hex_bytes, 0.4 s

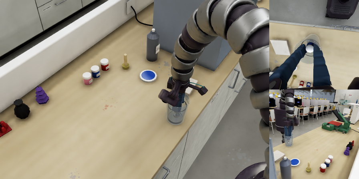R 178 913 779, 4 99 10, -36 11 -93, 33. Camera 1005, 0 72 70, 100 0 0

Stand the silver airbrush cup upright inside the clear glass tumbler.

7FC7FD7FF800800800965
